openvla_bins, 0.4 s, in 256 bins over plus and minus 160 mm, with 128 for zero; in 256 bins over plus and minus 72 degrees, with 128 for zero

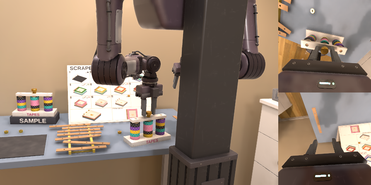R 204 -34 1334, -14 78 61, -97 2 -24, 51. L 40 85 1153, -3 97 23, 81 -11 58, 40. Base. Camera 472, 4 -97 -23

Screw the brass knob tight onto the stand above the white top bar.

128 128 128 128 128 128 117 127 104 120 128 128 129 99 128 128 128
